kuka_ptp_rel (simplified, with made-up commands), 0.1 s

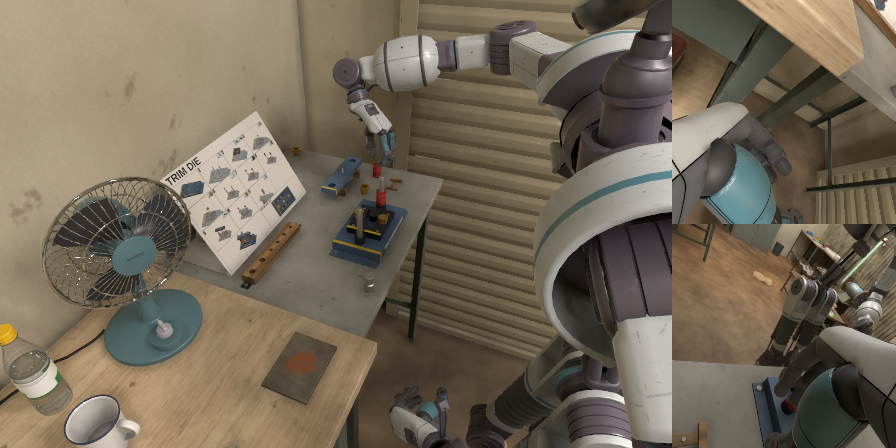R joints 77 75 -79 83 117 -104 -130, 482 -572 1008, -4 5 -100, -74 67 6, 42, tips 21 27 153, 34 89 154, 9 89 154. L joints -16 49 -39 125 35 -23 77, 221 25 778, -20 -90 -39, -87 -2 49, 40, tips 21 -27 153, 30 -88 155, 6 -88 154. Torso joints 558. Base. Camera 211 596 1695, 26 -74 -62, -95 -31 -4

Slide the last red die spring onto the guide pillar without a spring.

R: PTP_REL {A1 -0.66, A2 -1.25, A3 0.10, A4 -4.26, A5 -0.76, A6 -0.48, A7 -2.50}
R: GRIP(42.5)
